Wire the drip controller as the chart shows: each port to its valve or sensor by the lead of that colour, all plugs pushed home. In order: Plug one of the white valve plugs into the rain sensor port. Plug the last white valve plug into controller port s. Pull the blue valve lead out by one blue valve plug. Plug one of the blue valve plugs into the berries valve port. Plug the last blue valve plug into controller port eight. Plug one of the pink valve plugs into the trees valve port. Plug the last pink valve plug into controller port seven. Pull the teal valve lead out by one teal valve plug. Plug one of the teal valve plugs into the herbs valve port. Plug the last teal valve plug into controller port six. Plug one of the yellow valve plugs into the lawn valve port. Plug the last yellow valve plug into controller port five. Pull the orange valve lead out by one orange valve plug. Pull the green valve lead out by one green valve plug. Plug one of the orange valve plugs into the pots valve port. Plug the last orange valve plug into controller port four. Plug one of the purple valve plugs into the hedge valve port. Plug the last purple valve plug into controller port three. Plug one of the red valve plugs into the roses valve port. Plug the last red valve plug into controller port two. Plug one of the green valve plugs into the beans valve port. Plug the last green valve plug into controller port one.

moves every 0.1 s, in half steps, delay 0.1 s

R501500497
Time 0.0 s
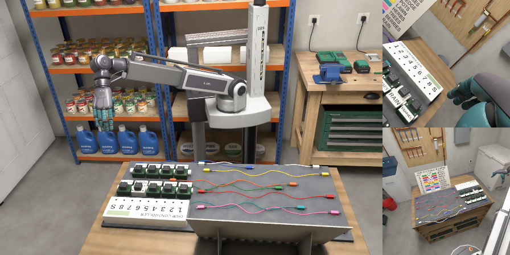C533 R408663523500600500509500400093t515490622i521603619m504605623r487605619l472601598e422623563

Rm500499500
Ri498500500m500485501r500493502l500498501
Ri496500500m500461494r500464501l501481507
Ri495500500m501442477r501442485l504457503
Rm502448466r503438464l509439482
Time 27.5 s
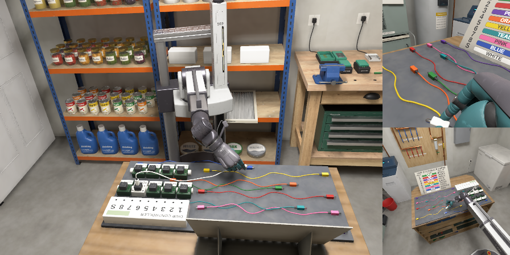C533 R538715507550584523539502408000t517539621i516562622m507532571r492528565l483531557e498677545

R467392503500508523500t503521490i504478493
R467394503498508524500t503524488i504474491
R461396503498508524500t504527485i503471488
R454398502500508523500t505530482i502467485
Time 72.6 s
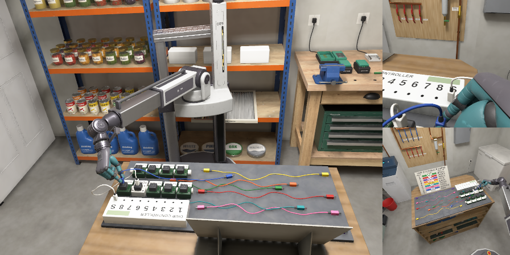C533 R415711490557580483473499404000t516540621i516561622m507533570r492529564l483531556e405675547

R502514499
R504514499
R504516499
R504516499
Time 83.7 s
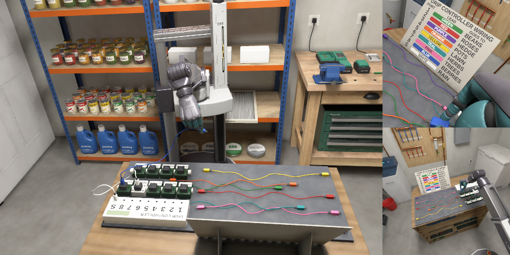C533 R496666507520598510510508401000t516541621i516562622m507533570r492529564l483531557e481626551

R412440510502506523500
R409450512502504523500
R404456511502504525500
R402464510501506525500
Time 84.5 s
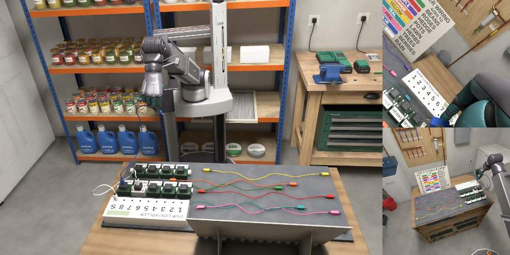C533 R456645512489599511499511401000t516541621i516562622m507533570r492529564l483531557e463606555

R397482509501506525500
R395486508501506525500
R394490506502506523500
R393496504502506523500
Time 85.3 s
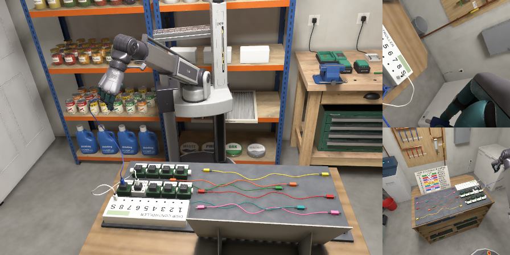C533 R411640515458590514488510401000t516541621i516562622m507533570r492529564l483531557e440604556

R403538484500506523500
R414552467502506523500
R429564451501506525500
R451574435501504525500
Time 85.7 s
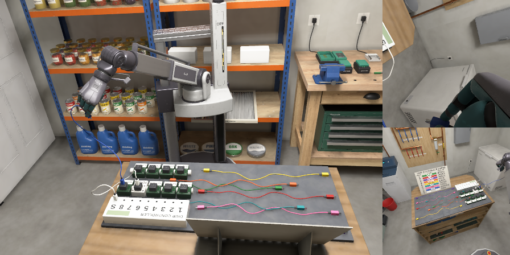C533 R392646513446583516482508402000t516541621i516562622m507533570r492529564l483531557e430613551

R474578427501504525500
R492580418500504523500
R506580417500504523500
R518580415500504523500
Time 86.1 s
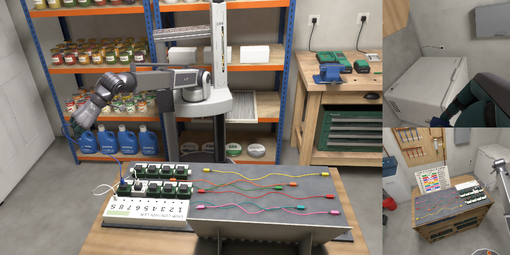C533 R382662498432571520477505403000t516541621i516562622m507533570r492529564l483531557e430631537

R528578418500504523500
R539576420500504519500
R555572427500502513500
R569562437500500506500t504527485i505471488l501500500
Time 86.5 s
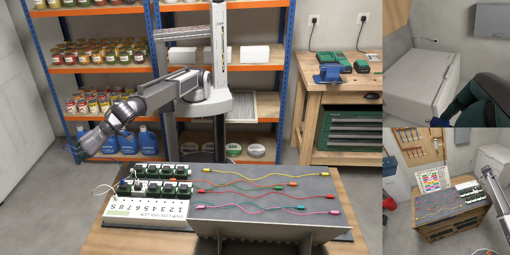C533 R387678481423560523473501404000t517541621i516562622m507533570r492529564l483531557e439649521

R582554449t504526486i505472489
R591544463t505529483i506468487
R596540472t504526486i505472489
R596546478t504529483i506468487
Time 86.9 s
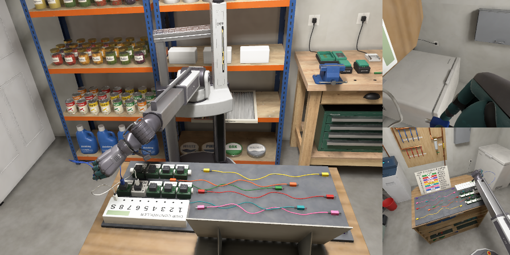C533 R404689471421557523472501404000t517540622i516562622m507533570r492529564l483531556e454661511

R584560485500500500500t504532480i507465484
R557570494
R532572501t504532481
R514556503
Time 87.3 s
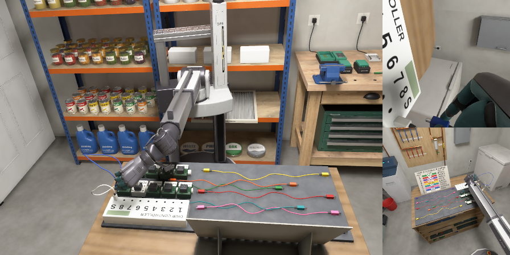C533 R420699468421557523472500404000t517541621i516562622m507533570r492529564l483531556e469671508

R503536503t503530482i506467485
R501516502t503528485i506470488
Rt501520491i503479493r500500498
Rt500514494i502485496
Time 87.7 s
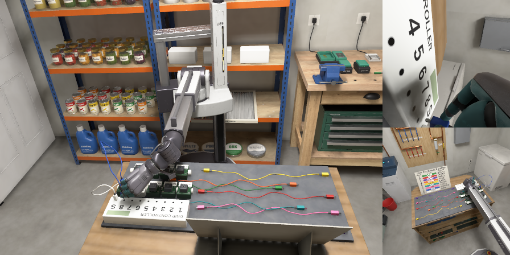C533 R423710468421557523473500404000t517541621i516562622m507533570r492529564l483531556e471679509

hold
hold
hold
R498500501
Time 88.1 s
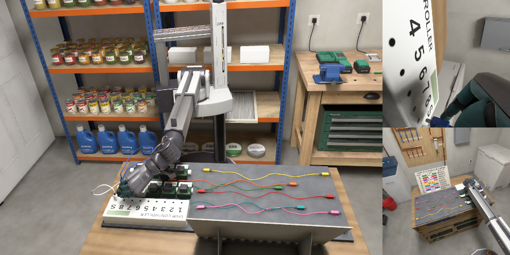C533 R423710468421557523473500404000t517540622i516563622m507533570r492529564l483531556e471679509

hold
hold
hold
hold
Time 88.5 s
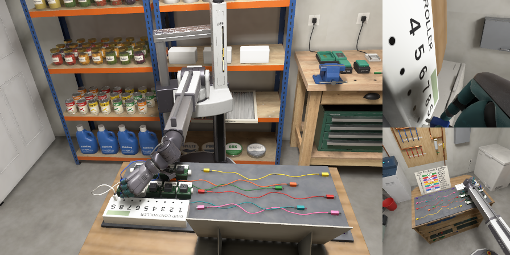C533 R423710468421557523473500404000t517540622i516562622m507533570r492529564l483531556e471679509

hold
hold
hold
hold
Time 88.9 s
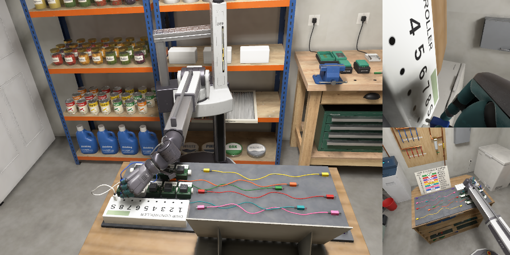C533 R423710468421557523473500404000t517540622i516562622m507533570r492529564l483531556e471679509

hold
R499502503
R499504504503500501500
R499506503
R498506501
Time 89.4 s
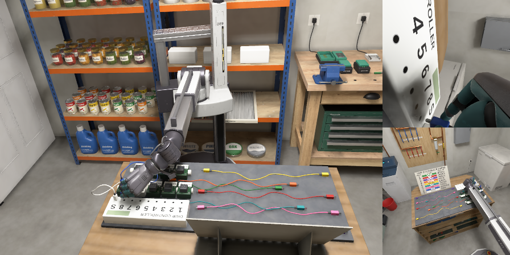C533 R423710469421557523473501404000t517540622i516562622m507533570r492529564l483531556e471679510

R498506501
R500506500
R500506500
R500508500
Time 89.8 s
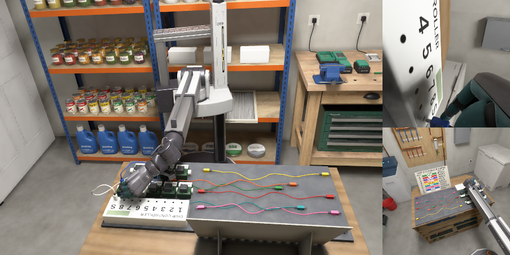C533 R422712469421557523473501404000t517540622i516562622m507533570r492529564l483531556e471680510

R500508500
R500508500
R498508501t501516493i503481494r499500499
R498508501t502519491i504478493
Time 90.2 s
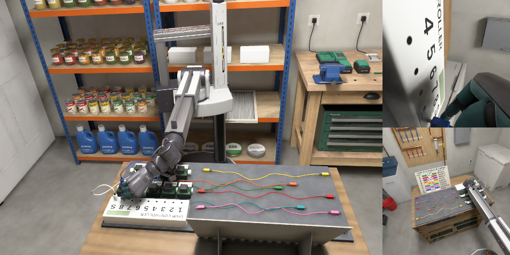C533 R423713469421557523473501404000t516540622i516563622m507533570r492529564l483531556e471681510

Rt503523489i505474491
R498506501t504526487i506471489
Rt504529484i506467486
Rt505531482i507464484
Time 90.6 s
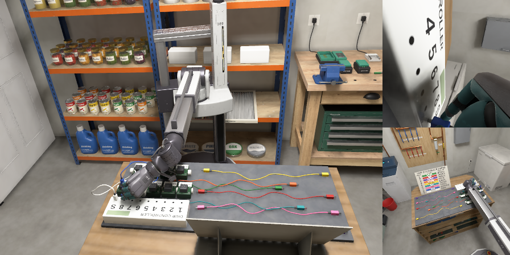C533 R423713469421556523473501404000t516541622i516562622m507533570r492529564l483531556e471682510

hold
R498508501
R496510501
R496514501
R496514501
R496514501
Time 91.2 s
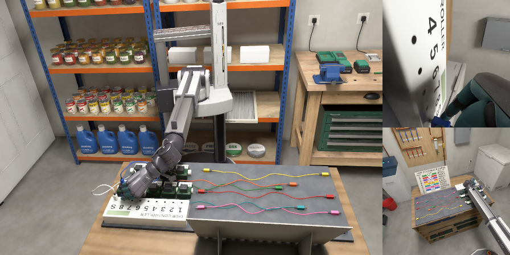C533 R422714469421556523473501404000t516541621i516562622m507533570r492529564l483531556e471682510

R496516501
R496518501
R496520501
R494520502
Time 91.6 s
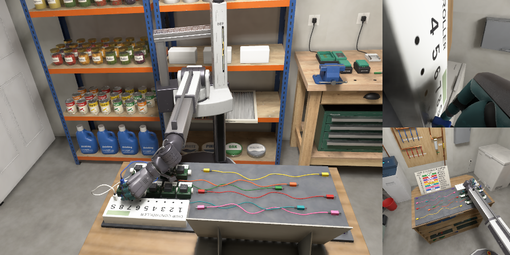C533 R423714470421556523473500404000t515541621i516563622m507533570r492529564l483531556e471683510

R494518502
R495514504
hold
R496510501
R496506501
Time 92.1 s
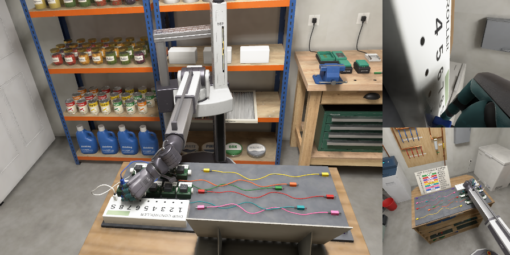C533 R423715470421556522473500404000t515542621i516563622m507533570r492529564l483531556e471684510

hold
hold
R498504501t504523488i505472489l500500501
R498500501t501508497i501490498r500500499
Rt500499500i500501500r501500500l501500500
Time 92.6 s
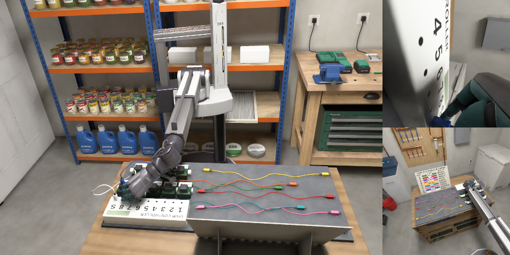C533 R423715469421557523473501404000t516541621i516563622m507533570r492529564l483531556e471684510

Rr501500500l501500500
Rt500499500r499500500
R499500496i500499500r499500500
R498500494t500497500i500502500
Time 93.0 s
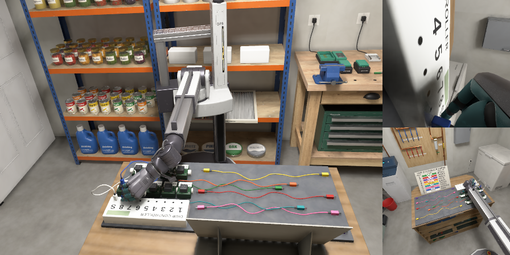C533 R422715470421557523473501404000t516540621i515565623m507533570r493529564l483531556e471683510

Rt499491500i499506501m500500504r500500503l500499504
Rt499488499i499505500m500501505r500499505l500500509
R499502498t500491500i500502500m499502511r499502509l500500507
Rt500496500i500499500m499501506l500502509
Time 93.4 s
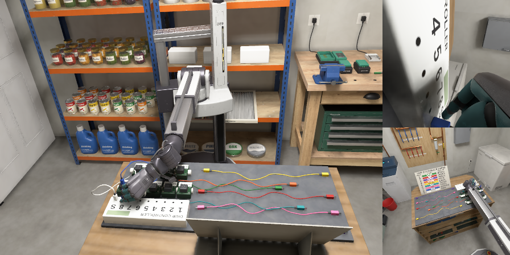C533 R422715469421557523473501404004t515532621i515569623m507533573r492528567l483530559e470683510

Rt500500501i500498500m500501504r500501504l500501506
R502496499t500502501i500499500m500502508r500502505l500502507
R511486496i500497500
R523472492t500507498i501492499m500501505r500501501l500501502
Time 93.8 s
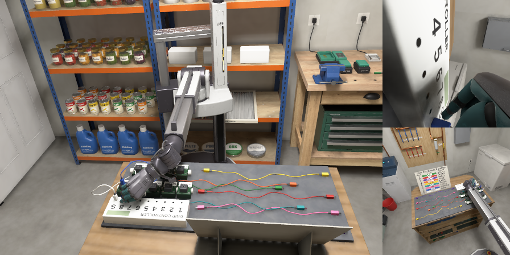C533 R422715469421557523473501404008t515528622i515568623m507534581r492530576l482531568e471683509

R544452486t500501500i500498500m500501502r500500501l500500501
R562436482t500499500l500500501
R576434481500498500500
R582440486500496500500
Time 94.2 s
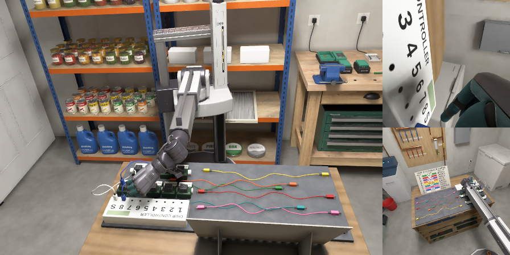C533 R429708467421557523473501404003t515532621i516564622m507536586r492531578l482532570e478675507

R589452487500494500500r500500499
R594462490500494500500
R598472490500494500500
R599478492500492500500
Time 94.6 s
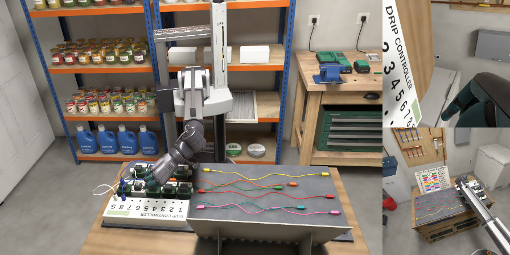C533 R450695464420557520476501403007t515529622i515566623m507536587r492531578l482532570e494666506

R600484494500492500500
R600490496500492500500
R603496497500494500500
R603502497500494500500
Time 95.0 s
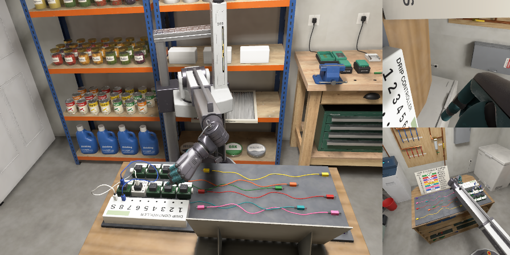C533 R471691462419557515482501402007t515529622i515566623m507536587r492531578l482532570e511663507

R600508496499492498500
R599516497499492498500
R591534499500492500500
R578554500500492500500
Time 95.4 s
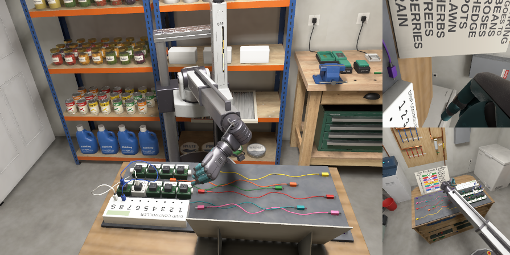C533 R493693462418557511487500401007t515529622i515566623m507536587r492531578l482532570e529664509

R544576499500492500500
R506590500499494498500
R479590501501494497500
R467578501499492498500
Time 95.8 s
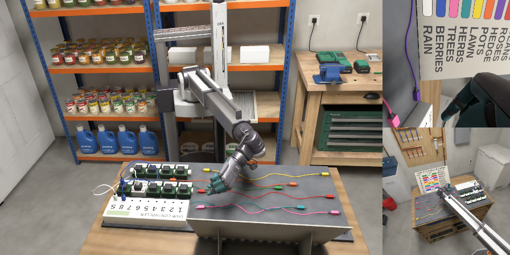C533 R504705462418556507492500400007t515529622i515566623m507536587r492531578l482532570e537677511

R470558500499492498500
R477538502
R489518500500498500500
hold
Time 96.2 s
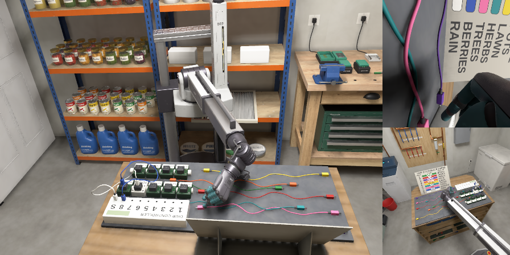C533 R498721462418557503497500400007t515529622i515566623m507536587r492531578l482532570e532688513

R498500501
hold
hold
hold
